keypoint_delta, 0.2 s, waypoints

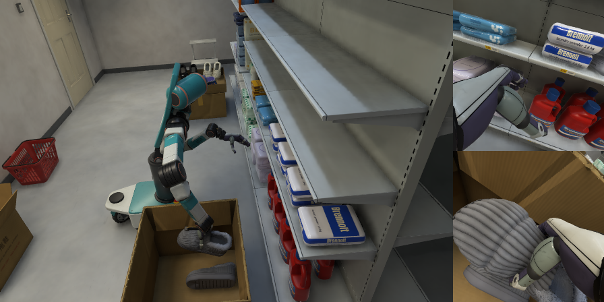R -210 1263 1032, -10 98 -18, -4 17 98, 89, tips 16 -10 122, 20 95 121, 4 93 123, -13 92 119, -28 103 97. L 34 1020 1540, 48 60 -63, -82 6 -57, 93, tips 15 10 122, 21 -103 119, 4 -105 123, -13 -106 119, -28 -102 98. Camera 1559, -3 56 83, 100 6 0

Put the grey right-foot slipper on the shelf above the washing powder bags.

R505479490493501513517500483t499521503i500489502m500494500r500497500l500500500 L500500501
